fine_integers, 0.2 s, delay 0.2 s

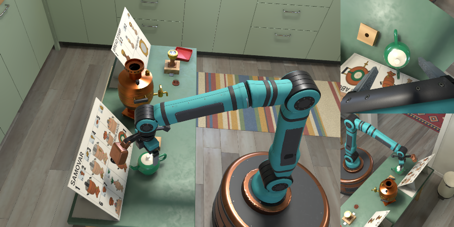R 686 125 129, 0 0 -100, -68 74 0, 110. Base. Camera 550 828 1194, 5 -66 -75, -99 -11 4
68639,12521,12873,-11418,29258,-1,10964,0,0,0

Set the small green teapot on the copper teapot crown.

68682,12473,12442,-11401,29240,45,10964,-10,-1,1
